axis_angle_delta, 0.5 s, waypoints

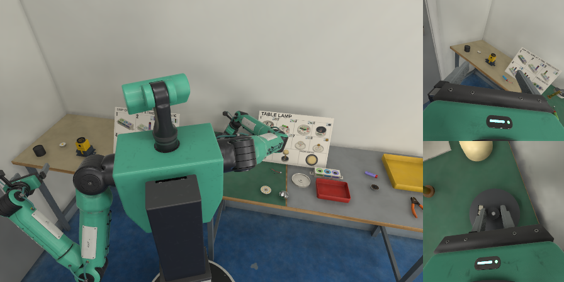R 739 -349 871, 31 46 -83, 84 -55 0, 33. L 293 561 1175, 98 5 -21, 9 -98 19, 110. Base. Camera -617 -19 1945, 77 -14 -62, -19 -98 -2

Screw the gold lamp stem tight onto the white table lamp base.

right position: 0.0 0.0 1.2; gripper: 3.3
left position: 0.0 0.0 0.0
base: 0.0 0.0 0.0
